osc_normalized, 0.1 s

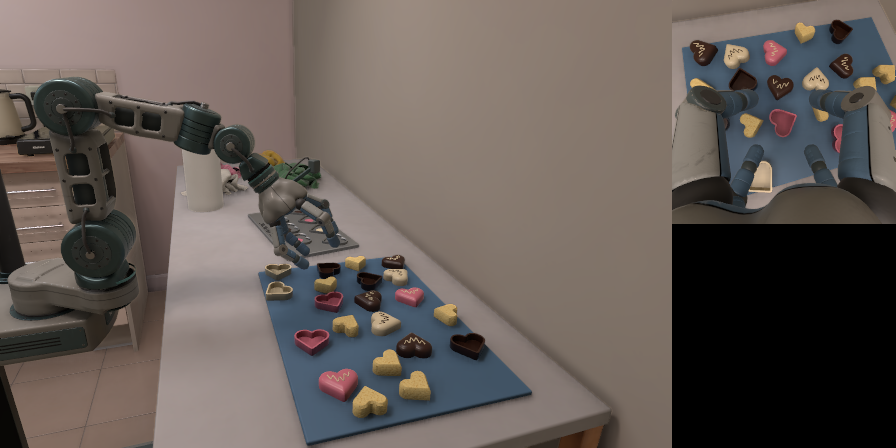R 619 -195 151, 57 -21 -79, -74 -56 -38, 88, tips 0 -54 157, 53 0 158, 0 53 158, -53 0 158. Base. Camera 394 -1010 517, 29 89 -35, 95 -30 1

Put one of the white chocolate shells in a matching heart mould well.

[-0.021, 0.029, -0.001, -0.071, 0.042, 0.185, -0.30, 0.000, -0.037, 0.000, 0.038, 0.000, 0.000, 0.000, 0.038, 0.000, -0.038, 0.000, 0.000, 0.000, 0.000, 0.000]
